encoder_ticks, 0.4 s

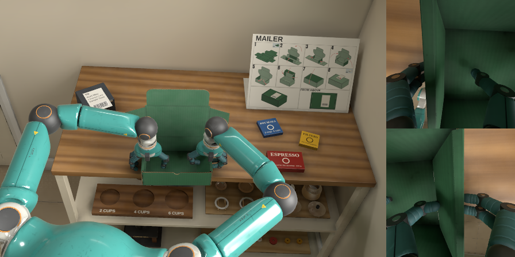R joints 112 70 -70 97 -87 82 -52, 582 -191 26, 12 11 -99, 26 -96 -8, 37, tips 0 -27 128, 12 28 130, -12 27 130. L joints 132 42 -89 94 -86 81 5, 531 0 19, 14 3 -99, 25 -97 1, 78, tips 0 48 146, 12 -47 147, -12 -47 146. Torso joints 300. Base. Camera -344 -314 1234, 66 12 -74, 23 -97 4
3323,2848,1256,3155,1061,2984,1462,37,0,-27,128,12,28,130,-12,27,130,3550,2524,1035,3120,1073,2965,2105,78,0,48,146,12,-47,147,-12,-47,146,300,0,0,2048

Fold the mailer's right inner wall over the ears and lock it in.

3308,2852,1255,3132,1056,2974,1432,21,0,-23,128,12,25,130,-12,25,130,3534,2519,1024,3121,1059,2950,2110,77,0,50,146,12,-47,147,-12,-42,149,299,0,0,2048
